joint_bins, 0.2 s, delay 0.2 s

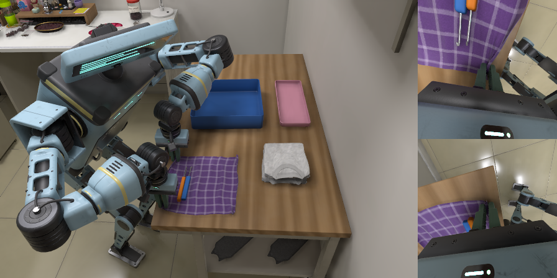R joints 129 53 -93 128 90 -88 -34, 423 -210 16, 1 0 -100, -94 -33 -1, 8. L joints 141 10 -103 118 -81 74 35, 358 -13 17, 0 0 -100, -94 -33 0, 8. Torso joints 267. Base. Camera 871 -722 874, -34 66 -67, 91 42 -5

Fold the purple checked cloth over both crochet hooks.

128 128 128 128 128 128 128 19 128 128 128 128 128 128 128 18 128 128 128 128
